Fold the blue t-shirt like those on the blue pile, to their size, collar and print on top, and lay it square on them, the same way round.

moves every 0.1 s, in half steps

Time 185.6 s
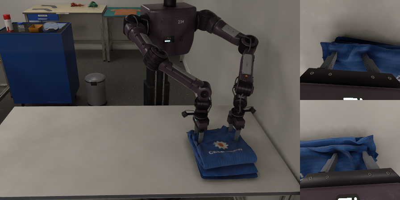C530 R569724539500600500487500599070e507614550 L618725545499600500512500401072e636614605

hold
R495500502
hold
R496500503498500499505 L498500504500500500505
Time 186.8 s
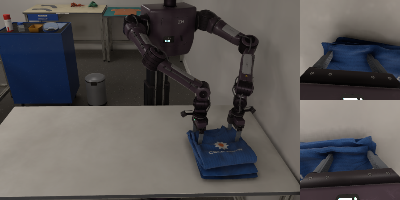C530 R567725539501600500488500599097e505614549 L618725546500600500512500401097e636614606

R495500502
R494500503500500500504 L499500502500500500504
hold
L498500504498500499503
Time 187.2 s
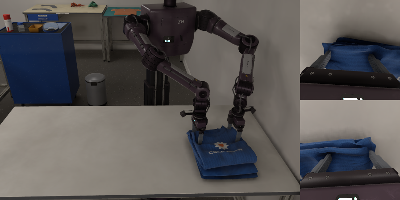C530 R567725540501600500487500599106e505614549 L619725546499600500512500401105e636614606

R495500502
hold
L497498501
hold
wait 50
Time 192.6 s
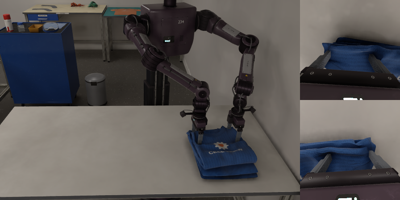C530 R567725540501600500487500599106e504614549 L618725546500600499512499401108e637614606

R497494501 L499494502
R497488501 L499488502
R497482501 L497482501
R496480503 L497480501
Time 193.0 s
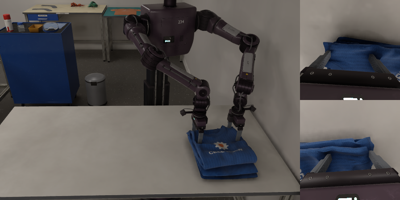C530 R567722539501600500488500599106e504613548 L619722546500600499512499401108e638613607

R496482503 L499480502
R498486504500500500482 L496484503500500500479
R498488504 L495488504
R499490506500500500460 L496492507501498498460
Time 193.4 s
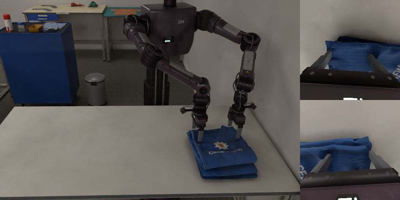C530 R567719540500600500488500599106e503612548 L618719547500600499512499401096e639612608

R500492509500500500460 L495492509501498498460
R500494509500500500460 L493494510502500501460
R500496509500500500460 L495496509500500500461
R501498510500500500460 L495498509
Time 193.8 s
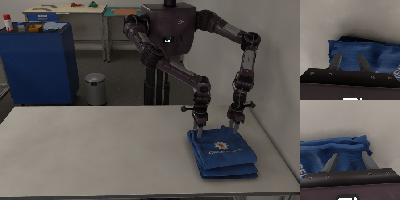C530 R567718542500600500488500599066e503611548 L618719548500600500513500401038e639611608

R502500508500500500467 L493500508
R502502508 L494502506
R503504506 L494504506
R502506505 L494504506
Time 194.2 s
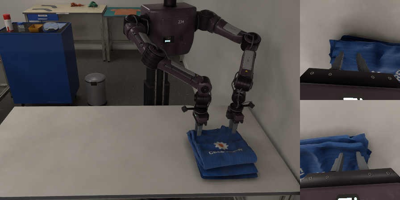C530 R569719543500600500488500599035e504612548 L617720549500600500513500401035e640612609

R498506504 L495504504
R496508503 L496506503
R497510501 L497510501
R497512501 L499512502
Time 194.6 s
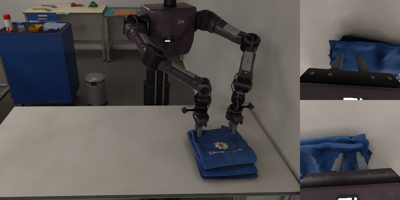C530 R569722543500600500488500599035e505613549 L617722549500600500513500401035e639613609

R497512501 L497512501
R498512504 L497512501
R498510504 L499508502
R497506501 L498506504
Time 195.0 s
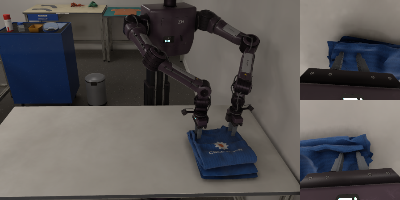C530 R569724543500600500488500599035e506615550 L617724549500600500513500401035e638614608

R497504501
hold
L497500501500500500497
L497500501500500500496
L497498501500502500490
hold
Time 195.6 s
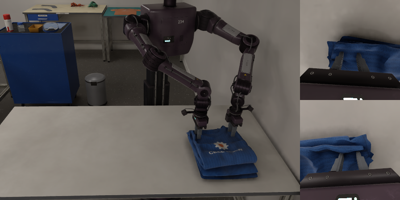C530 R569725543500600500487500599035e506615550 L617725549500600500512500401035e638614608

hold
L499500502500498500506
hold
L499500502500500500500
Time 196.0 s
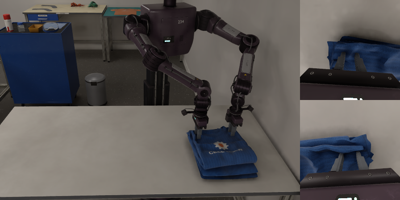C530 R569725543500600500487500599035e506615550 L617725549500600500513500401026e638614608

hold
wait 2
L497498501
hold
hold
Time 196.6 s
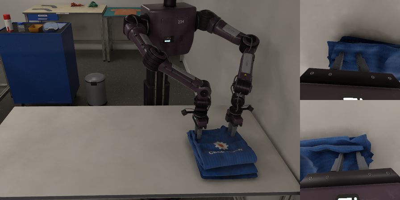C530 R569725543500600500487500599035e506615550 L617725549500600500513500401035e638614608

R497500505 L497500505
R496500507 L496500507
R495500509 L497498510
R493500512 L496498512
